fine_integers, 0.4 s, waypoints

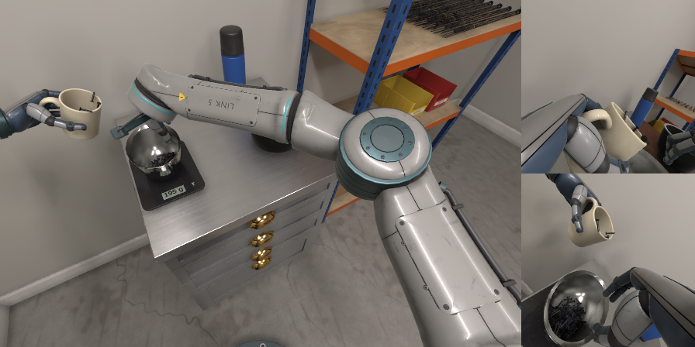R 586 257 165, 18 2 -98, 76 63 15, 44, tips 15 18 122, 24 77 123, 6 77 123, -9 31 78, -18 32 70. L 609 440 200, 23 -86 -45, -97 -20 -11, 69, tips 16 -4 124, 21 -89 122, 4 -86 123, -13 -86 120, -28 -85 106. Camera 127 2 571, 64 2 -77, 3 -100 0
58636,25691,16468,12798,26915,1418,4430,1486,1791,12187,2374,7722,12278,636,7721,12292,-872,3140,7841,-1829,3207,7034,60871,43980,20004,17097,-14930,11559,6919,1566,-356,12359,2059,-8950,12245,357,-8601,12313,-1283,-8646,11971,-2752,-8499,10556

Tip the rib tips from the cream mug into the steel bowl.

58454,27471,14819,11947,26990,1412,4399,1545,1777,12172,2371,7732,12278,630,7742,12263,-874,3136,7852,-1795,3226,7072,60809,43977,20101,17101,-14941,11556,5419,1996,-5749,10457,2028,-6195,12190,431,-6817,12009,-1178,-8039,11959,-2744,-8365,10636
